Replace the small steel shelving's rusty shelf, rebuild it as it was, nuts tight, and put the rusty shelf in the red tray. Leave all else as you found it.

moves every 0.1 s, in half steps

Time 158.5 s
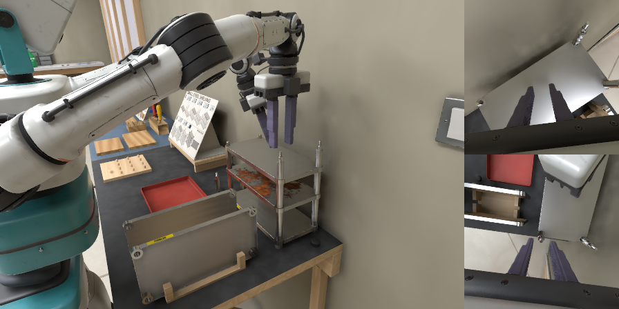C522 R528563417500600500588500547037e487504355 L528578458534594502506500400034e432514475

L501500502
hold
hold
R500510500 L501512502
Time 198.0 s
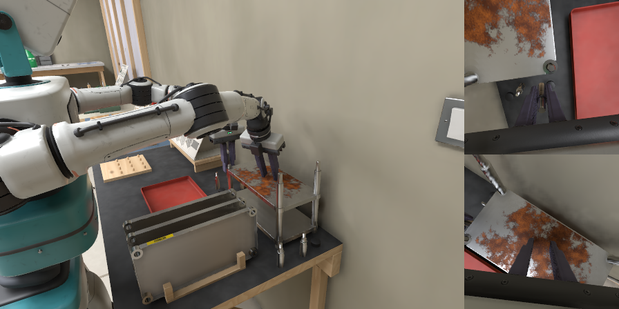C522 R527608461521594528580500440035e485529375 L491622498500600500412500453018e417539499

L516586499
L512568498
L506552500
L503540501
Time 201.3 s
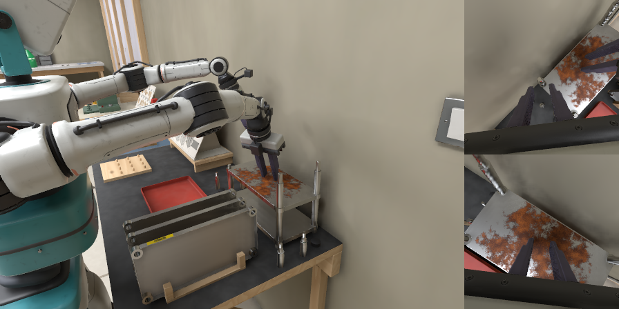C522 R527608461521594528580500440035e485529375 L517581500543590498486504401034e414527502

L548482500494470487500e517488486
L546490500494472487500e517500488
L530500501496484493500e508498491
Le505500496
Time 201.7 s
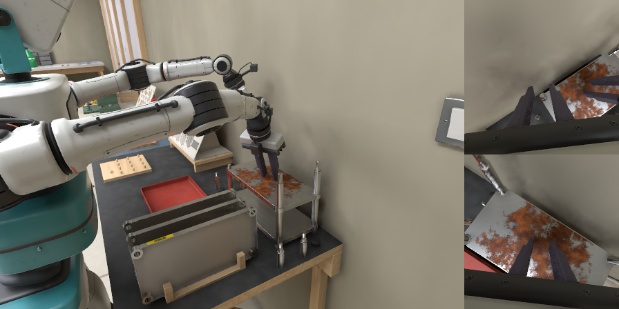C522 R527608461521594528580500440035e485528375 L525578499550587503505500400034e417525499

hold
hold
L506514505
L506528505
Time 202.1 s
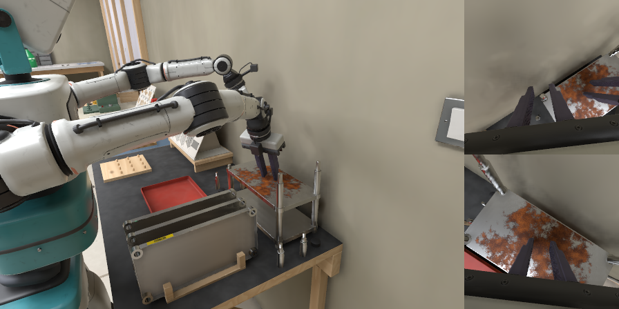C522 R527608461521594528580500440035e485528375 L525578499550587503505500400034e417526499

L503550503
L503568503
L505576503
L503574503e499528503
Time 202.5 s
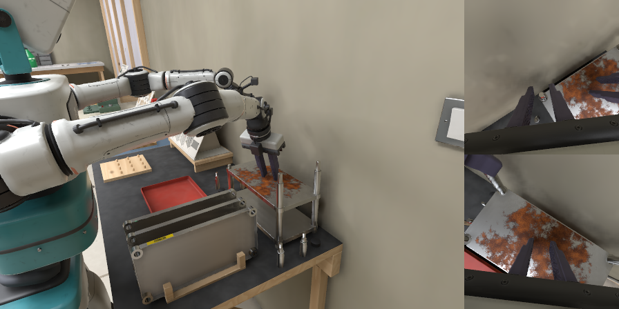C522 R527608461521594528580500440035e485528375 L525591499550587503505500400034e417532500

L503564503e496520501
L503550503
L503530503
hold
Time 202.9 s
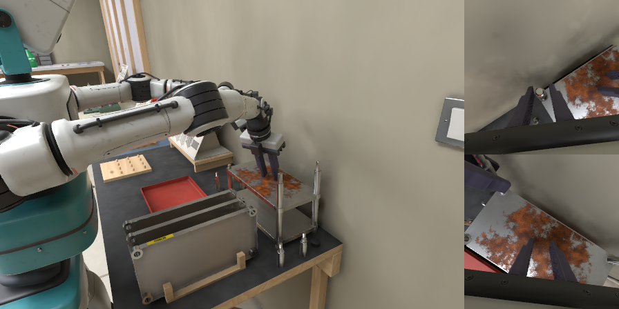C522 R527608461521594528580500440035e485528375 L525601500550587503505500400034e417536500

hold
L503504501500500500466
hold
hold
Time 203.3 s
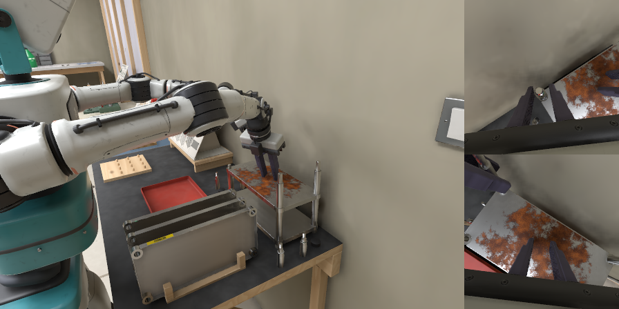C522 R527608461521594528580500440035e485528375 L525601500550586503505500400034e417536500

hold
hold
hold
L505502503
L505492503
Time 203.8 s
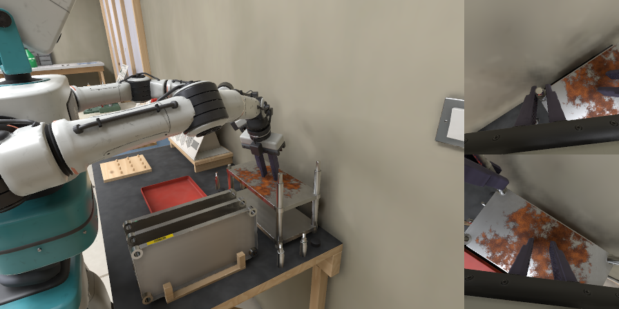C522 R527608461521594528580500440035e485528375 L525601500550587503505500400018e417536500

L505478503
L505466503
R501530502 L503472501
L503490501
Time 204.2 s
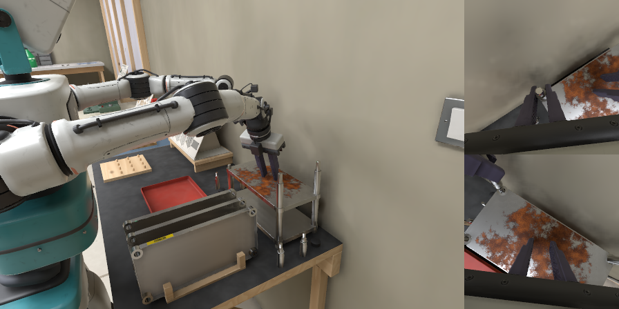C522 R527608461521594528580500440035e485528375 L525594500550586503505500400018e417534500

L503500503
hold
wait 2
R500516500 L488504516
R500502500 L472506532
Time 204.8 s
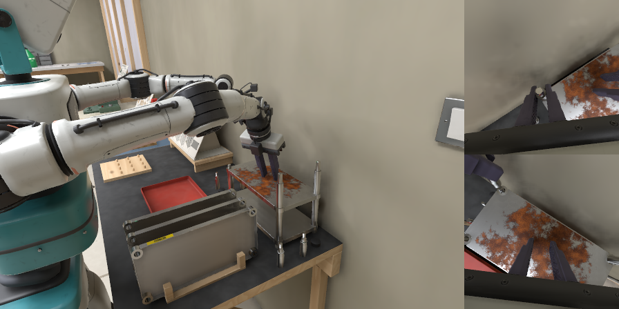C522 R527608461521594528580500440035e485528375 L524594501550587503505501400018e415533501

R499488498 L460524546
R499472496500496500500 L451546551
R498466492496486499500 L452560553e455522529
R496468487492474500500 L455568552e463524522
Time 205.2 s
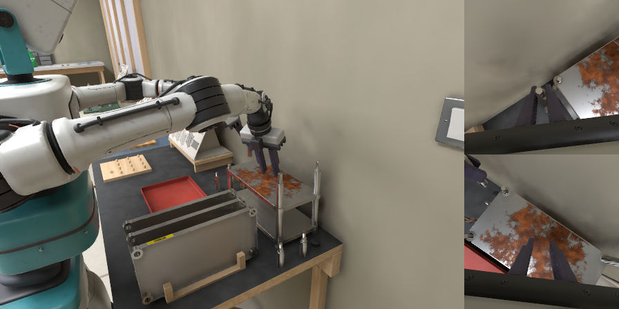C522 R527603460520594527583499444036e485526373 L514603512550586503505500400018e406537508

R499470475490468501500 L460574548e469530516
R502470466490468501500 L466580544
R500468458488468502500 L470582539
R499468450488468502500 L475582535
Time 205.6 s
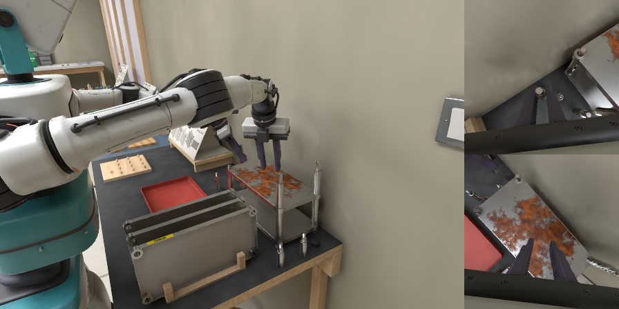C522 R526596453513596523594496466036e487522369 L506620522550587502505500400018e400545511

R500468446490468501500 L484572524
R504466440490468501500 L491558511
R504464438488468502500e508476466 L497544505
R502464439488468502500e506476467 L501536502
